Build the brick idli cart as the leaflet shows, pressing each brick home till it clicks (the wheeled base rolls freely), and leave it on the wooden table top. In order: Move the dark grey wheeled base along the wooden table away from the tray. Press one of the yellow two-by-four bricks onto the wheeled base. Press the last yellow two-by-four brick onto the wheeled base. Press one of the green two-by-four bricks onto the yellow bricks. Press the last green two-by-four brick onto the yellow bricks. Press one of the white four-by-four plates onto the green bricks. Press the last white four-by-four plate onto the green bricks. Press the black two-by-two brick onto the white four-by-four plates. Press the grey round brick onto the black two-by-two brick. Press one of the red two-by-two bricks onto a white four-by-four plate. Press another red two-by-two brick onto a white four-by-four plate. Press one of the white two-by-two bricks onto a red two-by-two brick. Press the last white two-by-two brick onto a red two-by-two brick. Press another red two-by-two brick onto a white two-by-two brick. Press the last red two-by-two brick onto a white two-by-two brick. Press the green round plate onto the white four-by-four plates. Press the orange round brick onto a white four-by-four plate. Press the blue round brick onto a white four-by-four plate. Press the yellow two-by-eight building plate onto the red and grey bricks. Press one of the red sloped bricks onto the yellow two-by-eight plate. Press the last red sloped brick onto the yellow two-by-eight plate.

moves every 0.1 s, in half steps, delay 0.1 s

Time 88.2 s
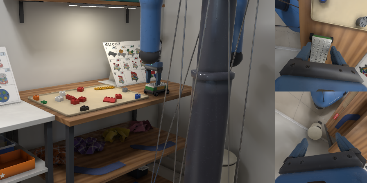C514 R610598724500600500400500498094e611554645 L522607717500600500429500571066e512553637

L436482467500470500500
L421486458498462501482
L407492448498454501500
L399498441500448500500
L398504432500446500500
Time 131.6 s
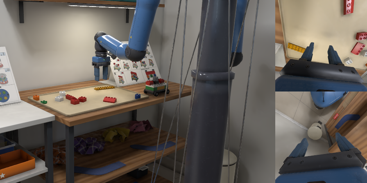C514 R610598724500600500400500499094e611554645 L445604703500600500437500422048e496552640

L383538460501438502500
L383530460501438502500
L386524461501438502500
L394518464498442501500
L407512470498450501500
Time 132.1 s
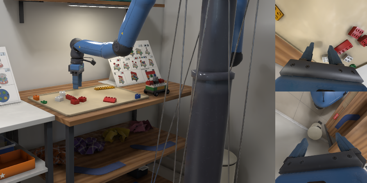C514 R610598724500600500400500498094e611554645 L414612692501600500491500400048e480547644

L426508475501462502500
L446504483501472502500
L468500489501480502500
L481498495501490502500
L492500497498496501500
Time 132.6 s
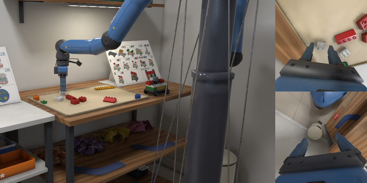C514 R610598724500600500400500498094e611554645 L399614686500600500521500402048e466540646

hold
L500500500500500500500
hold
hold
L500510500
L501522502
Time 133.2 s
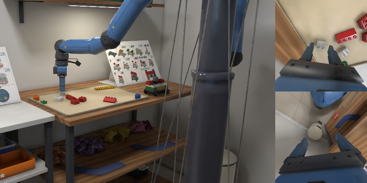C514 R610598724500600500400500498094e611554645 L398614686500600500522500402048e465539647

L501526502
L500526500
L500518500
L500510500500500500460
L500504500500500500460
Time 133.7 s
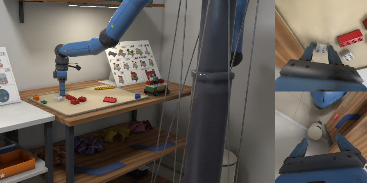C514 R610598724500600500400500499094e611554645 L398620686500600500522500402048e464537648

L500500500500500500460
L500498500
hold
L502500499500500500467
hold
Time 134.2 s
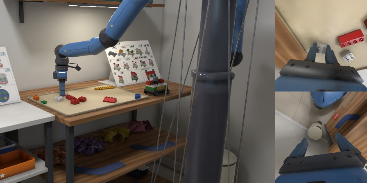C514 R610598724500600500400500499094e611554645 L398621687500600500522500402031e463537648

L504494500500502500500
L511488502
L526486507500506500500
L546484512500512500500
L569482518500516500500
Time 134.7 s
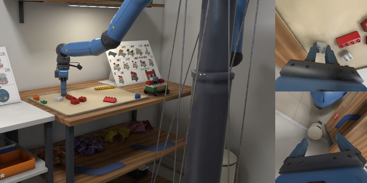C514 R610598724500600500400500499094e611554645 L401619687500600500520500402030e467540647

L585480520500520500500
L600478525500524500500
L610476530500528500500
L615472530499528498500
L617468529499528498500
